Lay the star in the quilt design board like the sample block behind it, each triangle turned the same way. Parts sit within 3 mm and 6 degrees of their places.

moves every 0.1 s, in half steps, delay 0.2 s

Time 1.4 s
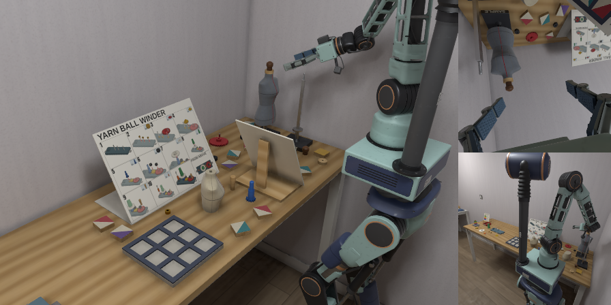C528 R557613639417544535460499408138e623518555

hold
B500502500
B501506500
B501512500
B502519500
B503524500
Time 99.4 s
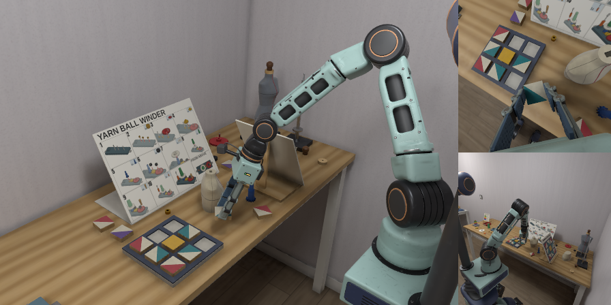C528 R493683502463593500502500600047e584560490

R416500478502536500500
R416500478500536500500
R418500481500538502500
R416502480502538502500e426524449
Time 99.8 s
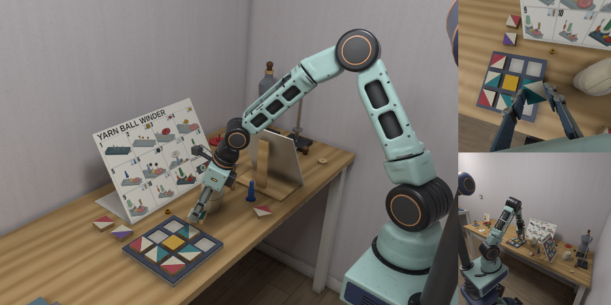C528 R475683498464593511529500596047e565561479

R420504479502534500500e429530456
R430510482502530500500
R443516486502526502500
R461522491500520502500
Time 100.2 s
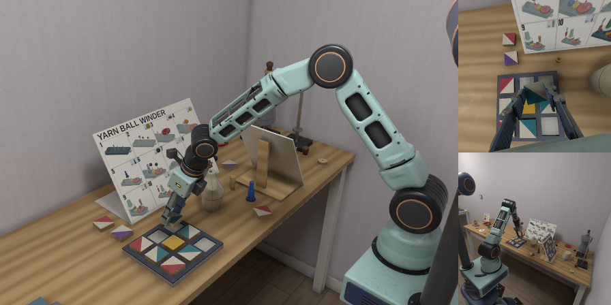C528 R455685494468592522555499583047e549567469

R476524495500514502500
R490522497500508500500
R498516498
R500506500
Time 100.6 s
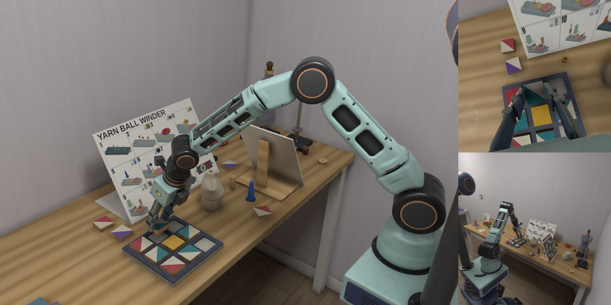C528 R451689493470592525563500578047e542573465

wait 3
R500500500
hold
hold
R500508500500502500500
R500516500
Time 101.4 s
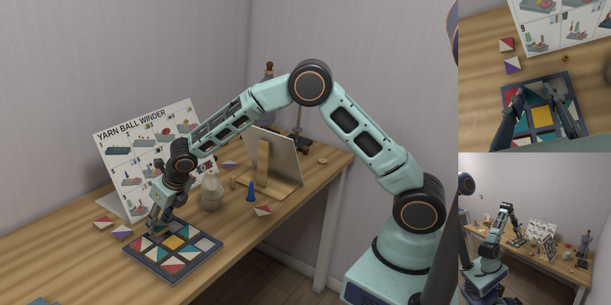C528 R451690493470592525563500578047e541573465

R500520500
R500518500
R500514498
R500512498
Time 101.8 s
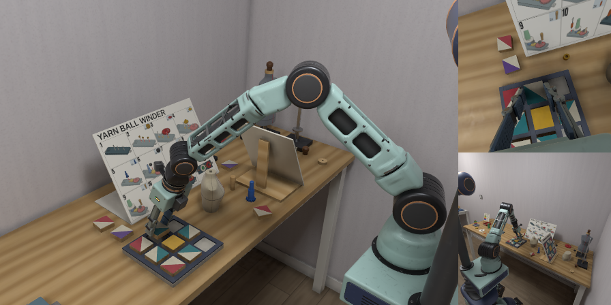C528 R451693493470592525563500577047e540575465

R500510500
R500510500
R500506500500500498500
R500504500
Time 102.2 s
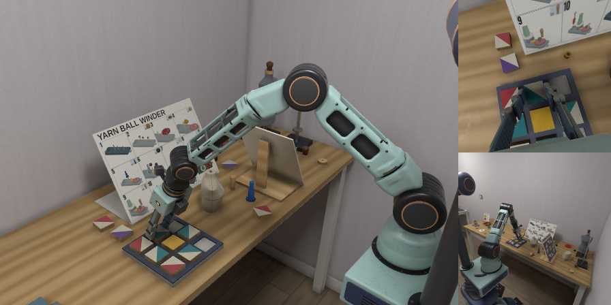C528 R451696493470592525563500577047e538576464

hold
hold
R500502500500502500510
R500502500500502500504
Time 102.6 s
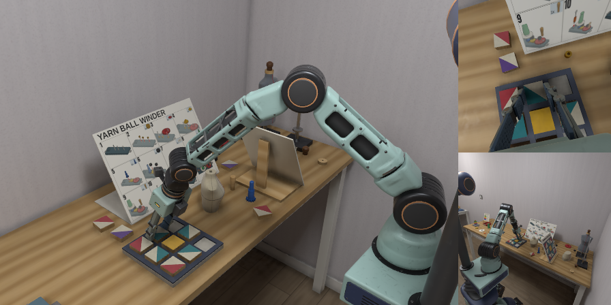C528 R451696493471592525563499577047e538576464

R500500500
hold
hold
hold
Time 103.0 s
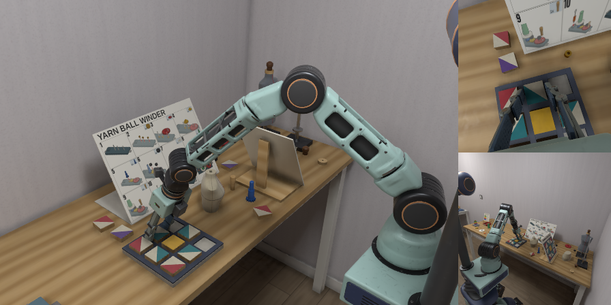C528 R451696493471592525564499577051e538577464

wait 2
R500490500
R502478500
R510462503500502500500
R519454507500504500515
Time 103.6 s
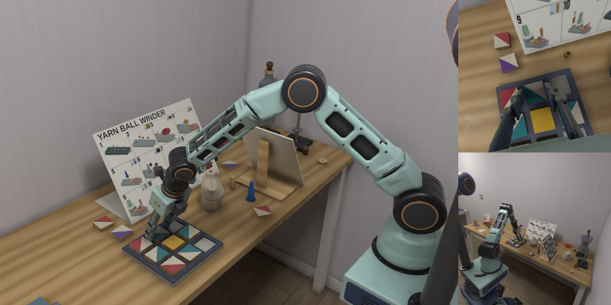C528 R451694493471592526564499577051e539575464

R541456512498508500500
R564466519498514500500
R583478530500518500500
R592490533500518498500
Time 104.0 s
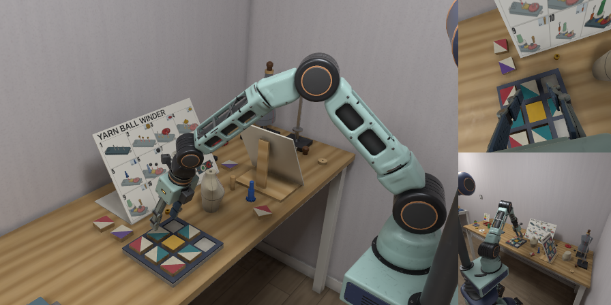C528 R459685496472592527569500573066e547567463

R596496535498518498500
R598498538498518498500
R594500539498516498500
R593502541500518498500
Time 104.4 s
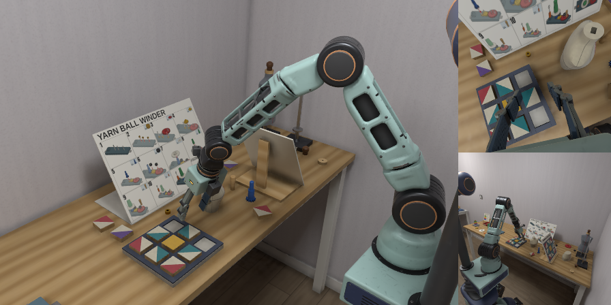C528 R481683503476593530578500562066e558559461

R593502543500518498500e542480506
R591500543498518498500e543482510
R592500549498518498500e539482507
R588500547500516500500
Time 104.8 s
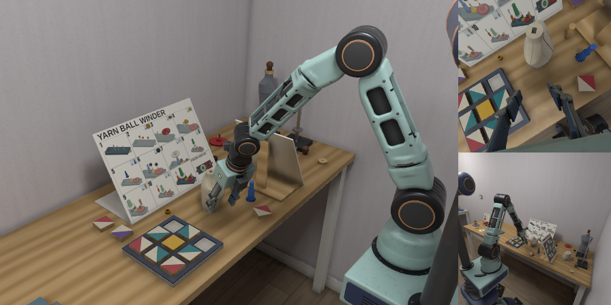C528 R504684513481593532587500550066e567554462

R590506549500516498500
R582510548498516498500
R571522542498516498500
R554532534500512500500
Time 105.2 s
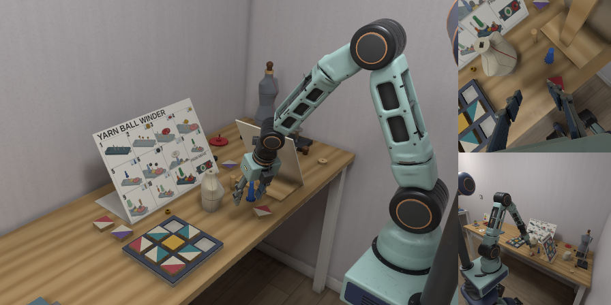C528 R521685522485593533591500540066e574551464

R532536519500508500500
R517534508500506498500
R505524505
R502514502500502500500
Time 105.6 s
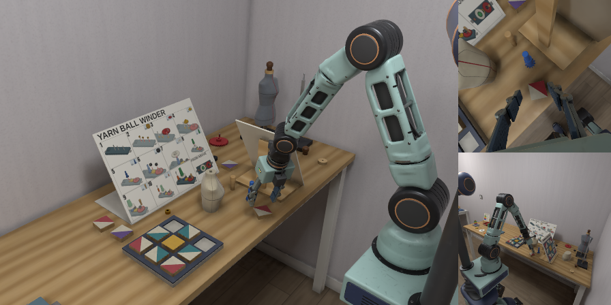C528 R530692527488593534594500534066e570554467

hold
hold
hold
hold
hold
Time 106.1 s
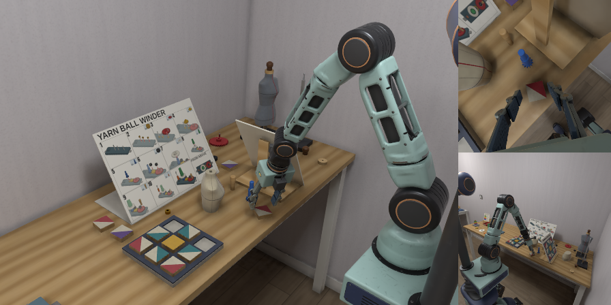C528 R530694527488593534594500533066e569555468

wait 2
R500508500500500500493
R500514500
R500520500
R500522500500498500500
R500520500
